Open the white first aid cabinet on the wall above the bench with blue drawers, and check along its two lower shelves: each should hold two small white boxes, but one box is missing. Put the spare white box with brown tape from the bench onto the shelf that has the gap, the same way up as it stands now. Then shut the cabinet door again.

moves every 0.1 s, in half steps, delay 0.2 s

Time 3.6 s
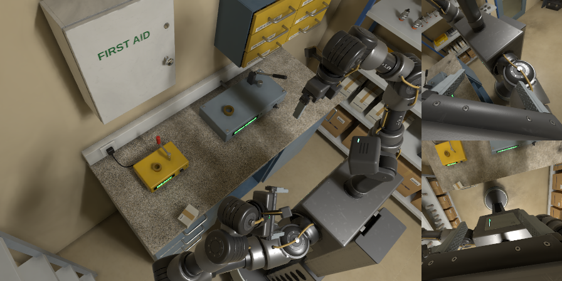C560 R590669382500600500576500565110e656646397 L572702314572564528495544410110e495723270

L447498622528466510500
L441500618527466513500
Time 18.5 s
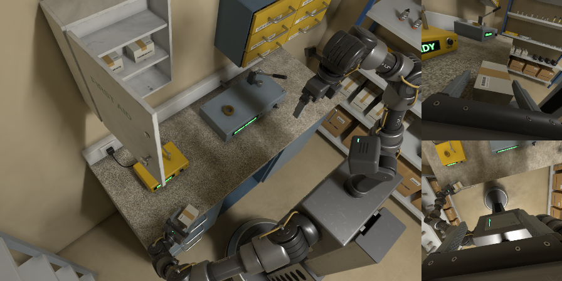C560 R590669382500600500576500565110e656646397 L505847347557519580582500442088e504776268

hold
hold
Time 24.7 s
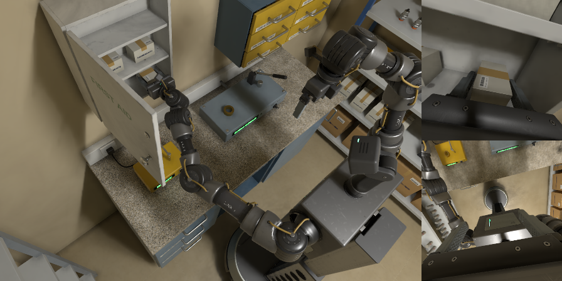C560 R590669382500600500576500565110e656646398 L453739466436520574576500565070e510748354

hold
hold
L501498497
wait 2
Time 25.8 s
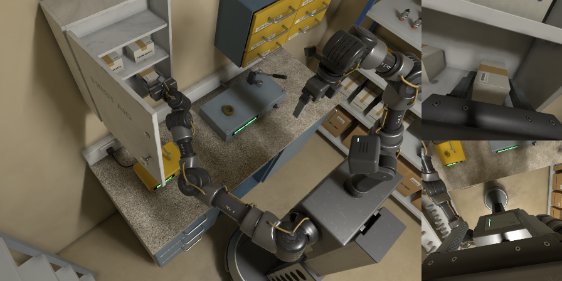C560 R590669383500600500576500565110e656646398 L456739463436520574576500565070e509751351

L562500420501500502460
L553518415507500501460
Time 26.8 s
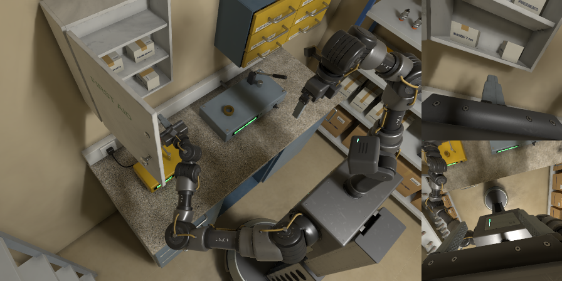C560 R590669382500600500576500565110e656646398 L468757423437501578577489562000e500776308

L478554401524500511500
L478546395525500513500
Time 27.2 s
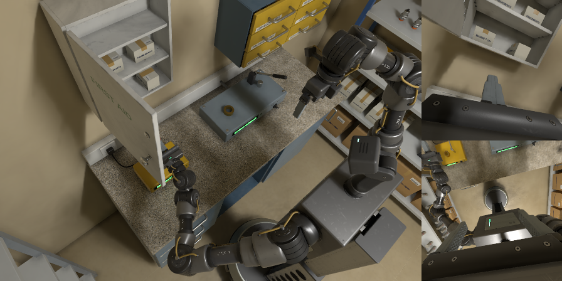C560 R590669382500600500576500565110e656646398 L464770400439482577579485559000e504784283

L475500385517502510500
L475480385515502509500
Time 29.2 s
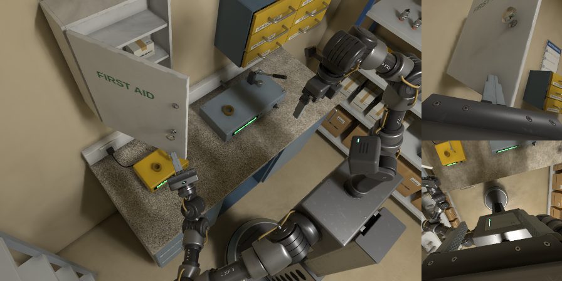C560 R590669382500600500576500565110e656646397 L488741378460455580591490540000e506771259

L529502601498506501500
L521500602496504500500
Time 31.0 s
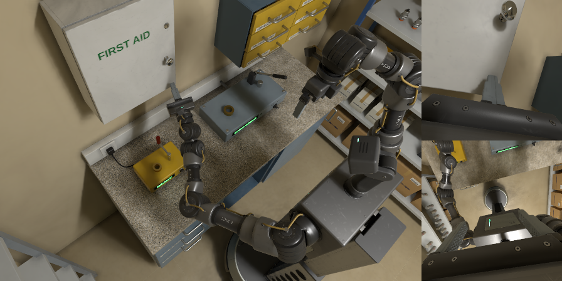C560 R590669382500600500576500565110e656646397 L479741458460464584591491540000e511779337

hold
hold
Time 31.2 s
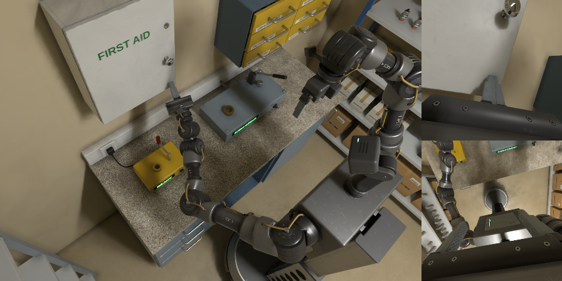C560 R590669382500600500576500565110e656646397 L478742459460465585591491540000e511778339

hold
hold
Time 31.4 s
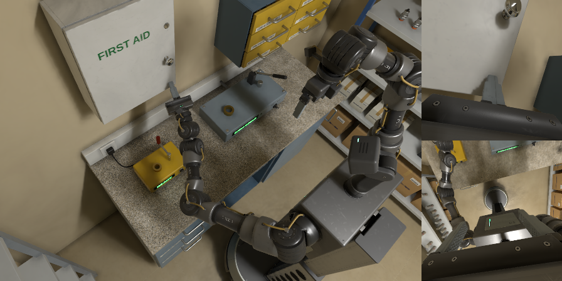C560 R590669382500600500576500565110e656646398 L478742459460465584591491540000e511778339

L509500490
L520500476500500500540
L538500456500500500540
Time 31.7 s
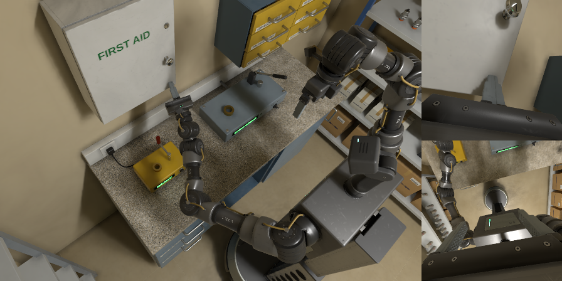C560 R590669382500600500576500565110e656646398 L478742459460465584591491540000e511778339

L553498439500500500540
L560498427500500500540
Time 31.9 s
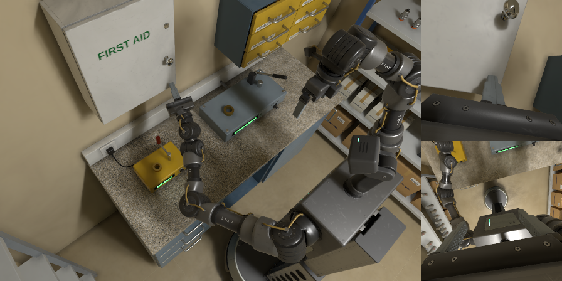C560 R590669383500600500576500565110e656646398 L480742457459465584591491540000e511779337

L560498427500500500540
L551500440500500500540
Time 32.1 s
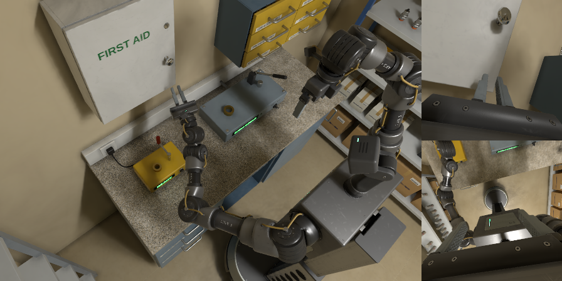C560 R590669383500600500576500565110e656646398 L485742452459465584591491540025e510782332

L537500459501500502540
L519500479501500502540
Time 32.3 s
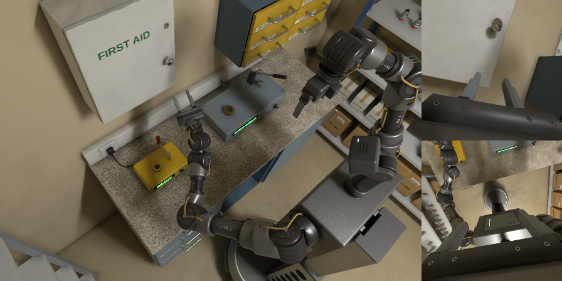C560 R590669382500600500576500565110e656646398 L491742444459466585591491540054e509785326

L506500493500500500528
L500500500
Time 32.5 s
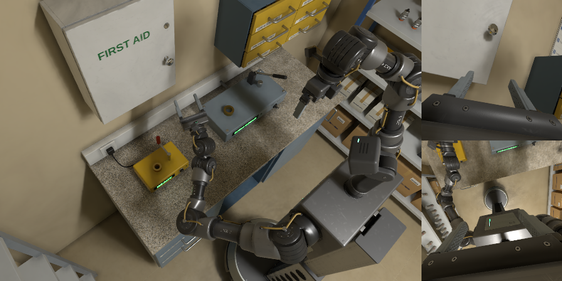C560 R590669382500600500576500565110e656646398 L495742439459465585591491540082e509786322

hold
hold
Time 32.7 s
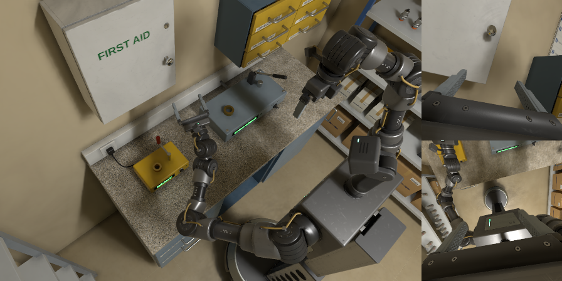C560 R590669382500600500576500565110e656646398 L496742438459465585591491540110e509787321

hold
hold
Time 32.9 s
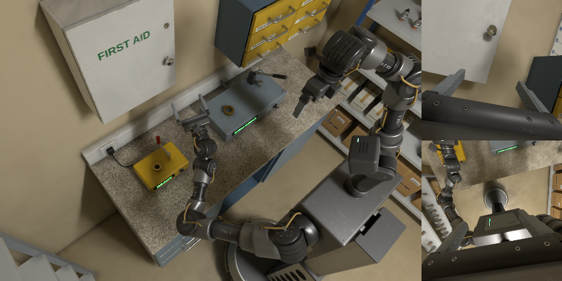C560 R590669382500600500576500565110e656646398 L496742438459465585591491540110e509787321

hold
hold
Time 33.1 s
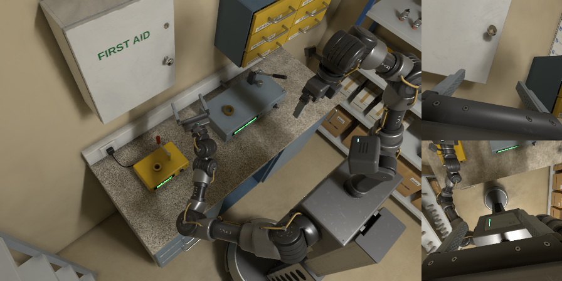C560 R590669382500600500576500565110e656646398 L496742438459465585591491540110e509787321

hold
hold
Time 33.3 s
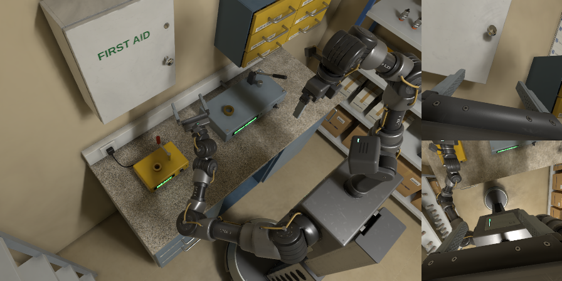C560 R590669382500600500576500565110e656646398 L496742438459465585591491540110e509787321

hold
hold
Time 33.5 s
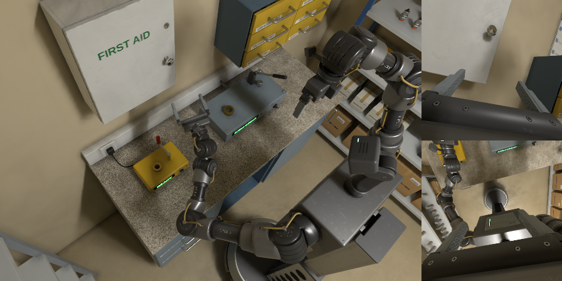C560 R590669382500600500576500565110e656646398 L496742438459465585591491540110e509787321

done
